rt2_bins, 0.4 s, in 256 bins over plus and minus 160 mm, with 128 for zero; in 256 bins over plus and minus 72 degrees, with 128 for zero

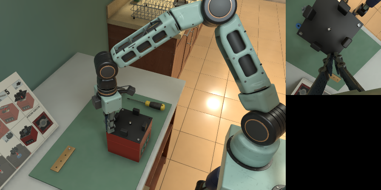R 523 66 163, 1 1 -100, -79 61 0, 7. Base. Camera 223 575 855, 24 -70 -67, -93 -36 5

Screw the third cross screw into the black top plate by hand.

0 128 128 128 128 129 38 255 128 128 128
